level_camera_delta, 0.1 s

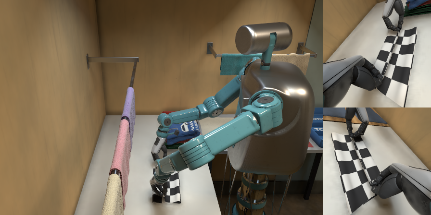R 15 953 1267, 36 93 0, -80 31 -51, 0, tips 15 43 122, 21 54 125, 4 54 124. L 15 953 1022, 37 93 0, 76 -30 -58, 0, tips 15 -45 122, 21 -54 125, 4 -54 124. Base. Camera 986, 0 45 89, 100 0 0

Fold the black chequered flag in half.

R498505500501500499500t502513494i499490496m500496498 L498504500500500500500t503488495i499512495m500504498 B500500500
